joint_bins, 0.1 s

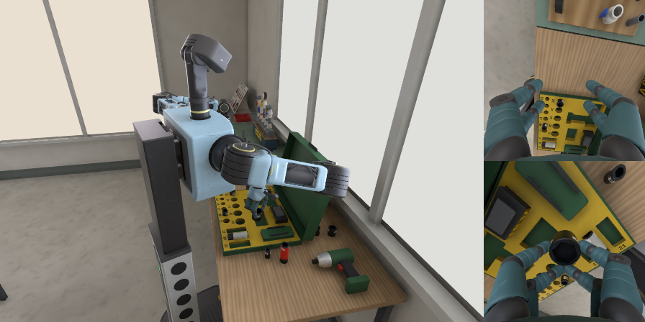R joints 76 28 -110 130 -117 73 81, 254 -25 124, -1 10 -99, -89 -44 -3, 35, tips 18 -25 131, 19 27 131, -19 6 125, -19 -5 125. L joints 80 103 -86 123 88 -83 -169, 334 430 236, 0 0 -100, 99 -17 0, 61, tips 18 39 131, 19 -39 131, -19 -39 131, -19 39 131. Torso joints 777. Base. Camera -221 -790 812, 42 79 -45, 88 -48 -1

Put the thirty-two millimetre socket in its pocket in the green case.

119 106 131 110 131 139 152 46 128 128 128 128 128 128 128 128 128 128 128 128 128 128 128 128 128 128 128 141 128 128 128 128 128 128 128 128 128 128 128 128 128 128 128 128
